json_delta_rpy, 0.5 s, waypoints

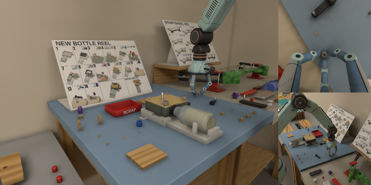R 465 -103 24, 1 0 -100, 76 65 0, 26, tips 0 -21 145, 18 10 145, -18 10 145. Base. Camera -22 610 243, 77 -58 -26, -60 -80 -1

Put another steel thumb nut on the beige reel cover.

{"arm": {"position": {"x": -1.0, "y": 0.1, "z": -8.0}, "rotation": {"roll": 0.0, "pitch": -0.1, "yaw": 0.0}, "grip": 0.21, "thumb": {"thumb_x": 0.0, "thumb_y": -2.1, "thumb_z": 1.8}, "index": {"index_x": 2.5, "index_y": 0.8, "index_z": 2.1}, "middle": {"middle_x": -1.6, "middle_y": 1.0, "middle_z": 2.1}}}
